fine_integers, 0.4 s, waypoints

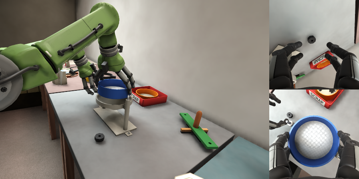R 429 -9 162, 34 26 -90, 61 -79 0, 126, tips 19 -73 146, 18 70 147, -18 70 147, -18 -73 145. L 431 194 81, 50 -1 -87, 59 74 33, 65, tips 18 41 147, 18 -40 147, -18 -40 147, -18 40 147. Base. Camera 161 -502 355, 56 75 -34, 82 -56 11
42897,-898,16201,-27740,-9445,-6329,12610,1914,-7283,14622,1842,6961,14681,-1842,6970,14651,-1842,-7252,14547,43141,19419,8063,9557,24623,2469,6506,1838,4089,14684,1842,-4018,14655,-1842,-4013,14687,-1842,3996,14681,0,0,0

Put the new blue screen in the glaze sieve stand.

42968,-994,13775,-27739,-9437,-6329,11187,1883,-5806,15014,1842,4336,15094,-1842,4010,15061,-1842,-3574,15041,43155,19420,8044,9561,24625,2466,6531,1838,4069,14684,1842,-4011,14663,-1842,-4050,14689,-1842,4033,14683,16,-7,-1
